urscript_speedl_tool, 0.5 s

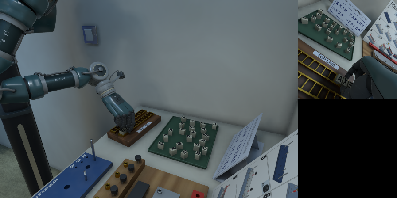R -95 391 601, 0 100 1, 81 1 -59, 10, tips 15 29 124, 15 64 125, 6 45 62, -10 43 56, -22 42 51. Base. Camera 439, -1 41 91, 100 2 0

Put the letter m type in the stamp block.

speedl(in_tool([0.000, 0.003, -0.029, 0.00, 0.00, -0.01]), a=5)
rq_move(218)
set_thumb([0.000, -0.003, 0.000])
set_index([0.000, 0.003, 0.000])
set_middle([0.000, -0.001, 0.019])
set_ring([0.001, -0.003, 0.013])
set_little([0.000, -0.002, 0.011])
set_base([0.000, 0.000, 0.000])
